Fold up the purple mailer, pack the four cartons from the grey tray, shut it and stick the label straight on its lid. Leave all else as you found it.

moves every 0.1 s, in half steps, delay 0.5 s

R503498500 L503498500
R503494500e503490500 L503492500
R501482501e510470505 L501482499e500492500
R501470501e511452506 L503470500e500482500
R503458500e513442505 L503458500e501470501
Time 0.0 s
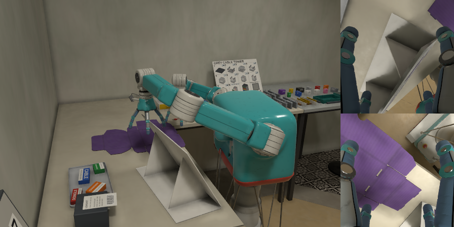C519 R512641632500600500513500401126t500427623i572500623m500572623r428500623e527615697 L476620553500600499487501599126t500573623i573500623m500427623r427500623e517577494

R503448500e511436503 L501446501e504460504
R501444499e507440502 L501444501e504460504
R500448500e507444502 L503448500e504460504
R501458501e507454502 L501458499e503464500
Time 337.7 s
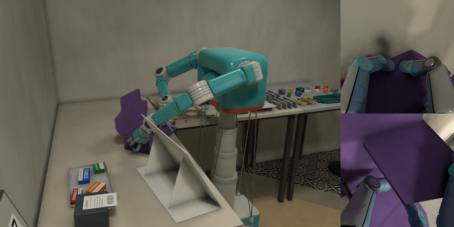C519 R478666651469554421480416450000t500493623i598500607m500504622r412500613e486610760 L453671606450579535415464461013t500513619i514500619m500486619r488500618e534586562

L502502501497496503500t499495497i492508496m493502499r518504487e461450583
Rm500496498 L499502498t499495497i493508496m493502499r516504489e481482545
L497504497499498504500t499495497i493508496m493502499r517504488e493500519
L497506497501498504500t499495497i493508496m493502499r515505490
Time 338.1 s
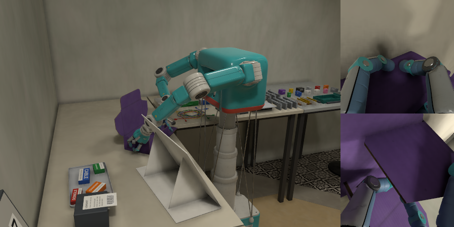C519 R478666651469554421480416450000t500493623i598500607m500504622r412500613e486610761 L453671606447579530418460459013t500513619i514500619m500487618r488500618e528576570

Lt499495497i493508497m493502499r516505489
Lt499495497i493508497m493502499r515505490
Lt499495497i493508497m493502499r516505489
Lt499495497i493508497m493502499r516505489
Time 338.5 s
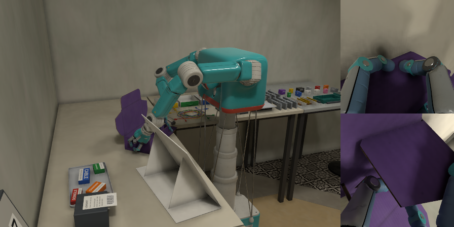C519 R478666651469553421480416450000t500493623i598500607m500504622r411500612e486610761 L453670606445579529419459459013t500513619i514500619m500487618r488500618e524569579

Lt499495497i493508497m493502499r516505489
Lt499495497i493508497m493502499r516505489
Lt499494498i493508497m493502500r516505490
Lt499494498i493508497m493502500r516505490
Lt499494497i493508497m493502500r516505490
Lt499494497i493508497m492502499r515505490
Lt499494496i493508497m492502499r515505490
Lt499494497i493508497m492502499r515505490
Lt499494496i493508497m492502499r515505490
Lt499494497i493508497m492502499r515505490
Lt499494497i493508497m492502499r515505490
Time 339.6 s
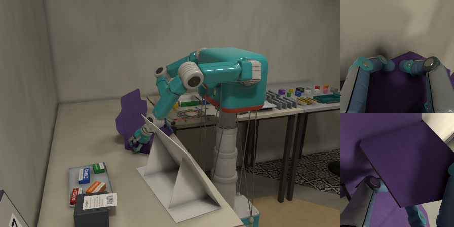C519 R478666651469553421480416450000t500493623i598500607m500504622r411500612e486610761 L454671606445578529419458459013t500513619i514500619m500487618r488500618e524570579

Lt499494497i493508497m492502499r515505490
Lt499494497i493508497m492502500r515505490
Lt499494497i493508497m492502500r515505490
Lt499494496i493508497m492502499r515505490
Lt499494496i493508497m492502499r515505490
Lt499494497i493508497m492502499r515505490
Lt499494497i493508497m492502499r515505490
Lt499494497i493508497m492502499r515505490
Lt499494496i493508497m492502499r515505490
Lt499494496i493508497m492502499r515505490
Lt499494496i493508497m492502499r515505490
Lt499497499i496506498m494501500r512504493
Lt500505502i504500499m500496499r496500499
Lt500508503
L496506499t500510503i504500499m500496499r496500499
Lt500505501i505500500m500496499r496500499
Lt500498499i506500501m500495500r496500499
Lt500495498m500493501r495500500
Lt500495499m500491503r493500502
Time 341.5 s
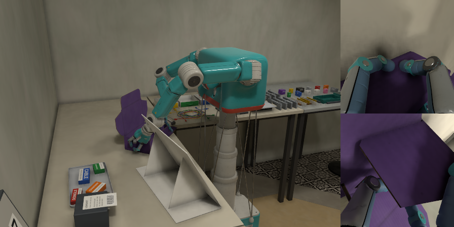C519 R478666651469553421480416450000t500493623i598500607m500504622r411500612e486610761 L453671606445578529419458459016t500515620i515500618m500485618r486500617e524570579

Li501500501r491500503
Lm500497502
Lm500502502r499500502
Lm500505501r503500500
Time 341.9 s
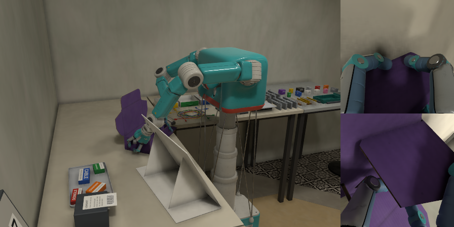C519 R478666651469553421480416450000t500493623i598500607m500504622r411500612e486610761 L453671606445578529419458459027t500520621i521500618m500480617r481500616e524570579

Lm500506500r505500499
Lm500509497
Lm500509497
Lm500507497
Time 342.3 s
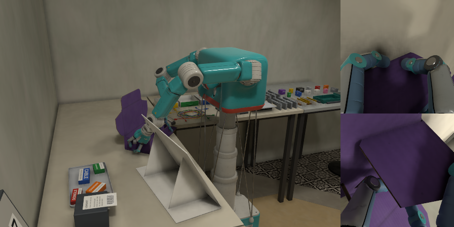C519 R478666651469553421480415450000t500493623i598500607m500504622r411500612e486610761 L453671605445578529419458459030t500517620i523500619m500473620r473500619e524570579

Lm500504498
Lm500500498
Lm500496499
hold
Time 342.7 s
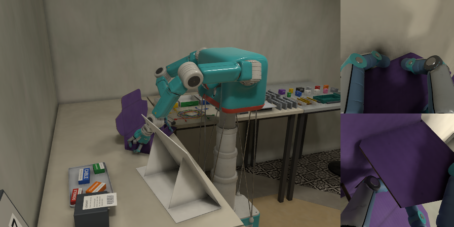C519 R478666651469553421480415450000t500493623i598500607m500504622r411500612e486610761 L453671605445578529419458459025t500517620i523500619m500478620r477500618e524570579

Lm500495500
Lm500496500
Lm500498501
Lm500501501
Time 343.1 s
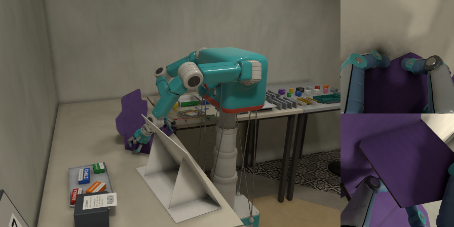C519 R478666651469553421480415450000t500493623i598500607m500504622r411500612e486610761 L453671606445578529419458459024t500516620i523500619m500479618r478500618e524570579

Lm500504501
Lm500504501
Lm500505501
Lm500506499
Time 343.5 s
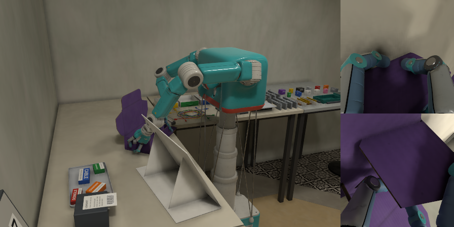C519 R478666651469553421480415450000t500493623i598500607m500504622r411500612e486610761 L453671605445578529419458459029t500516620i523500619m500475619r478500618e524570579

Lm500507498
Lm500505497
Lm500502498
Lm500498499
Lm500496499
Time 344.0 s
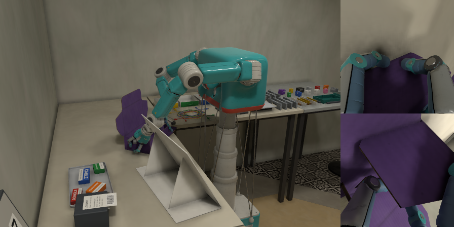C519 R478666651469553421480415450000t500493623i598500607m500504622r411500612e486610761 L453671606445578529419458459025t500516620i523500619m500478621r478500618e524570579

Lm500496499
Lm500496499
Lm500498500
Lm500500501
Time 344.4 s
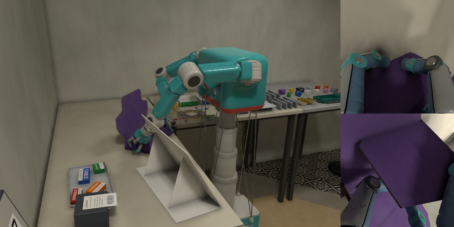C519 R478666651469553421480415450000t500493623i598500607m500504622r411500612e486610761 L453671606445578529419458459023t500516620i523500619m500480619r478500618e524570579

Lm500504501
Lm500504501
Lm500504501
Lm500505500
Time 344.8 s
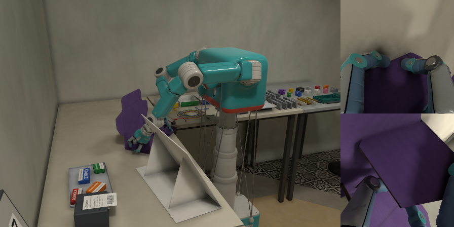C519 R478666651469553421480415450000t500493623i598500607m500504622r411500612e486610761 L453671605445578529419458459028t500516620i523500619m500475618r478500618e524570579

Lm500505499
Lm500505498
hold
Lm500501498
Lm500499499
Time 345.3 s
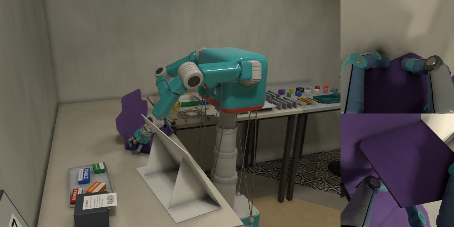C519 R478666651469553421480415450000t500493623i598500607m500504622r411500612e486610761 L453671605445578529419458459026t500516620i523500619m500477620r478500618e524570579

Lm500497499
Lm500496499
Rt500503498
Lm500498500
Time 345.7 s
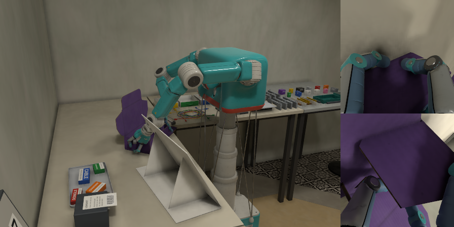C519 R478666651469553421480415450000t500493623i598500607m500504622r411500612e486610761 L453671606445578529419458459023t500516620i523500619m500480619r478500618e524570579

Rt500503499 Lm500501501
Lm500504501
Lm500504501
L498506499m500504501
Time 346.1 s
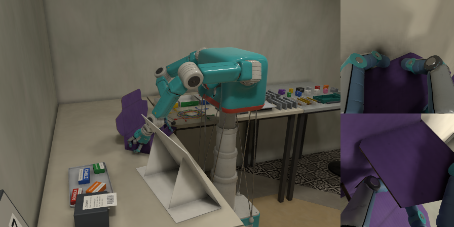C519 R478666651469553421480415450000t500493622i598500607m500504622r411500612e486610761 L453671605445578529419458459027t500516620i523500619m500476618r478500618e524570579

L498508499m500505500
L498510499m500505499e498510506
Rt500502498m500496498 L498512499e500516500
L498514499m500502498e501520496
L498516499m500499499e499518502
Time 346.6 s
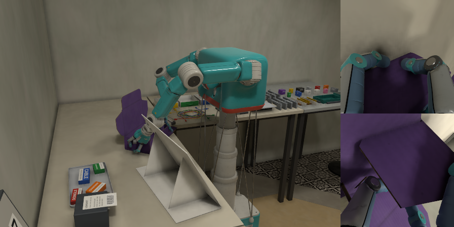C519 R478666651469553421480415450000t500494623i598500607m500504622r411500612e486610761 L453671605445578529419458459026t500516620i523500619m500477619r478500618e524570579

L498516499m500496499e499518502
Lm500496499e498514506
Lm500496499
hold
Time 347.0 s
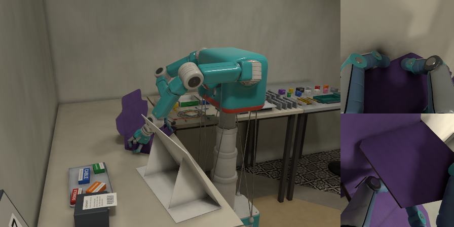C519 R478665651469553421480415450000t500493622i598500607m500504622r412500612e486610761 L453671605445579529419458459023t500516620i523500619m500480620r478500618e524571577

Lm500500501
Lm500504501
hold
Lm500504501
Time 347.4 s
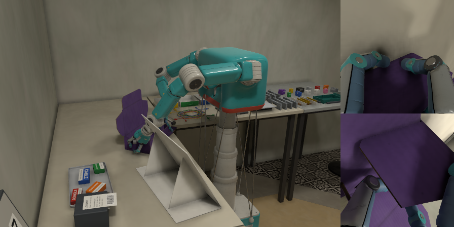C519 R478665651469553421480415450000t500493622i598500607m500504622r412500612e486610761 L453671605445579528419458459027t500516620i523500619m500476618r478500618e525572577

Lm500505500
Lm500505500
Lm500505498
Lm500503498
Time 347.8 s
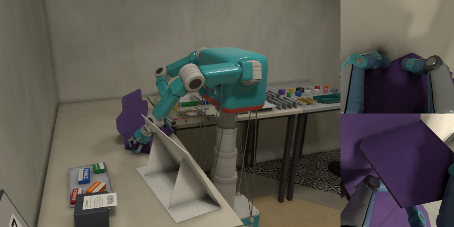C519 R478665651469553421480415450000t500493622i598500607m500504622r412500612e486610761 L453671605445579528419458459028t500516620i523500619m500475619r478500618e525572577

Lm500500498
Lm500497499
Lm500496499
Lm500495499
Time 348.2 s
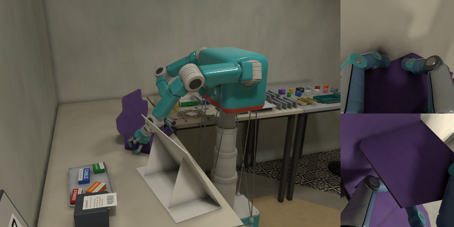C519 R478665651469553421480415450000t500493622i598500607m500504622r412500612e486610761 L453671606446579528419459459024t500516620i523500619m500479620r478500618e525572576

hold
Lm500499501
Lm500503501
Lm500504501
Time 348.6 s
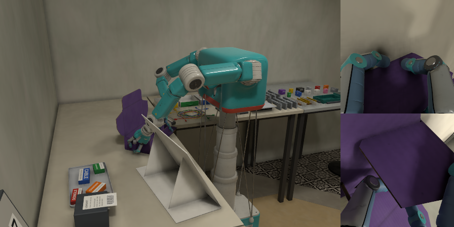C519 R478665651469553421480415450000t500493622i598500607m500504622r412500612e486610761 L453671606445579528419459459026t500516620i523500619m500478619r478500618e525572576

Lm500504501
Lm500504501
Lm500505500
Lm500506499
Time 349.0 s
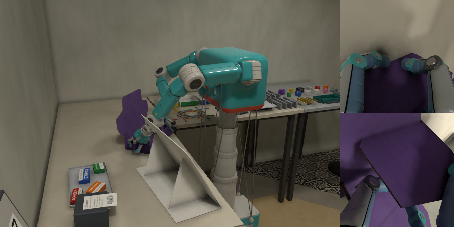C519 R478665651469553421480415450000t500493622i598500607m500504622r412500612e486610761 L453671605445579528419458459028t500516620i523500619m500475619r478500618e525572576

Lm500505497
Lm500502498
Lm500499499
Lt500501503i496500501m500503501r504500501
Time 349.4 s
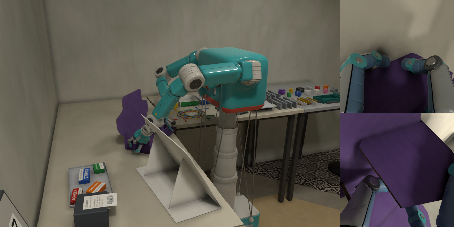C519 R478665651469553421480415450000t500493622i598500607m500504622r412500612e486610761 L453671606446579528419459459025t500516620i523500619m500478620r478500618e525572576

Lt500498503m500504501
Lt500498502i496500501r504500501
Li496500501m500504501r504500501
Li496500501m500504501r504500501
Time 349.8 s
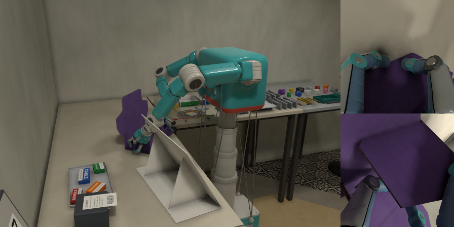C519 R478665651469553421480415450000t500493622i598500607m500504622r412500612e486610761 L453671606446579528419459459023t500516620i523500619m500480619r478500618e525572576

Rm500497498 Li496500500m500504500r504500500
Li496500500m500504500r504500500
Li496500500m500504500r504500500
Li496500500m500504500r504500500
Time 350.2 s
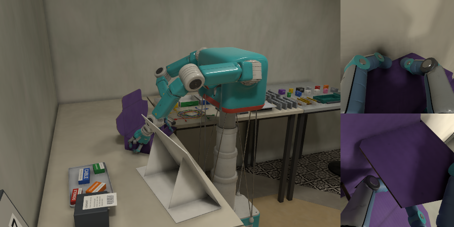C519 R478665651469553421480415450000t500493622i598500607m500504622r412500612e486610761 L453671606446579528419459459020t500515623i519500620m500482621r482500620e525572576

Rt500502499 Li496500500m500504500r504500500
Li496500500m500504500r504500500
Li496500500m500504500r504500500
Li496500500m500504500r504500500
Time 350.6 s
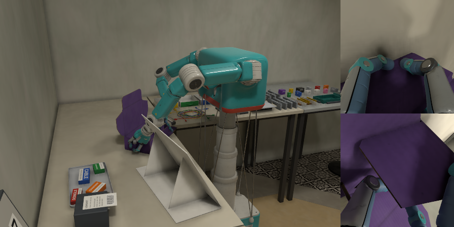C519 R478665651469553421480415450000t500493622i598500607m500504622r412500612e486610761 L453671606445579528419458459017t500515623i515500621m500484622r484500621e525572576

L496516499
hold
hold
hold
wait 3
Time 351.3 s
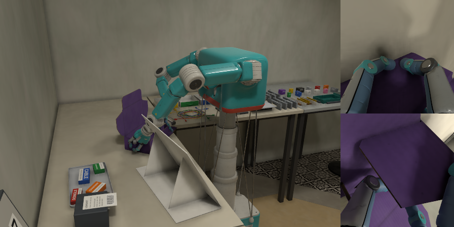C519 R478665651469553421480415450000t500493622i598500607m500504622r412500612e486610761 L453671606446579529419458459016t500515623i513500623m500486624r486500623e525572576

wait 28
Rm500496498
Rt500503499
hold
hold
hold
hold
hold
hold
hold
Rt500502499
hold
hold
hold
hold
hold
hold
hold
hold
hold
Rm500497498
hold
hold
hold
hold
hold
hold
hold
hold
hold
hold
hold
hold
hold
hold
hold
hold
Rm500496499
hold
Rm500496498
hold
hold
hold
hold
Li500500501m500502499r501500500
Lt500495500i500500501r499500500
Li499500500
Lt500499499i496500498m500504498r502500499
Lt500488492i479500487m500522487r520500489
Lt500477483i465500472m500536472r534500474
Lt500472477i460500461m500541461r539500464
Lt500474479
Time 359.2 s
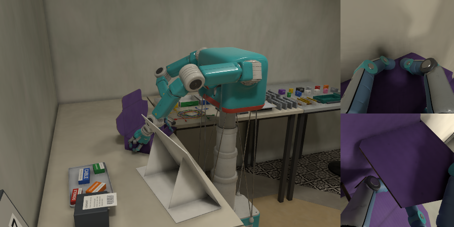C519 R478665651469553421480415450000t500493623i598500607m500504622r412500612e486610761 L453671606445579529419458459015t500514624i514500624m500485624r485500623e525572576

hold
hold
Lt500475480
hold
